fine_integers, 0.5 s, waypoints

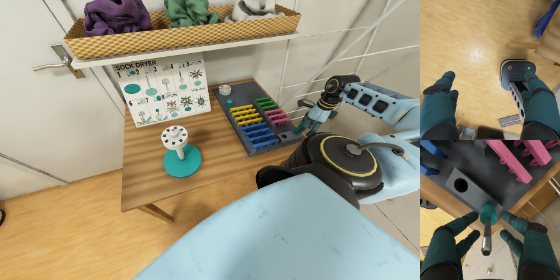R 171 -659 77, 0 1 -100, 34 -94 -1, 37, tips 19 -27 131, 19 27 131, -19 26 131, -19 -26 131. L 353 377 237, 0 0 -100, 0 -100 0, 112, tips 19 66 131, 19 -66 131, -19 -66 131, -19 66 131. Base. Head -38 54. Camera 109 -46 573, 46 -36 -81, -62 -79 0
17092,-65915,7662,-30873,-5480,38,3696,1896,-2661,13108,1857,2655,13132,-1857,2603,13142,-1857,-2611,13122,35299,37742,23692,31408,15,-24,11170,1856,6611,13104,1857,-6614,13101,-1857,-6613,13101,-1857,6613,13101,0,0,0,-6625,9428

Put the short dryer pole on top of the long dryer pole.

17224,-65742,7690,-30894,-5485,15,3740,1896,-2597,13104,1857,2686,13149,-1857,2632,13148,-1857,-2700,13147,35283,37755,23686,31405,15,-31,11170,1856,6610,13104,1857,-6614,13101,-1857,-6613,13101,-1857,6613,13101,5,-10,2,-6619,9426
